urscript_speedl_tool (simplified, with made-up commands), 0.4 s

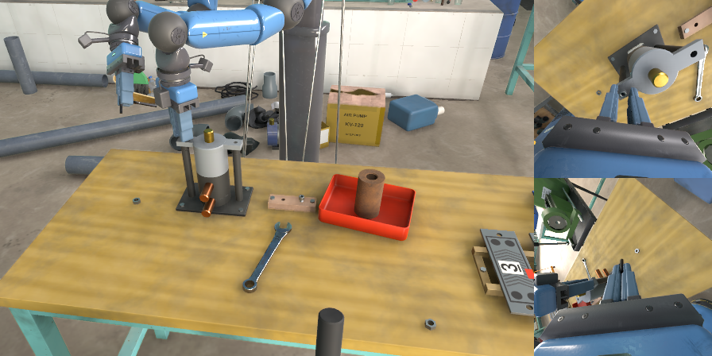R -343 437 940, 5 74 -67, -68 52 52, 5. L -197 475 848, 0 100 0, 64 0 -77, 20. Base. Camera 662, -1 58 81, 100 2 0

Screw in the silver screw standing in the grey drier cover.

right: speedl(in_tool([0.000, 0.000, 0.000, 0.00, 0.00, 0.00]), a=5)
right: rq_move(255)
left: speedl(in_tool([0.000, -0.001, 0.000, 0.00, 0.00, -2.08]), a=5)
left: rq_move(200)
set_base([0.000, 0.000, 0.000])
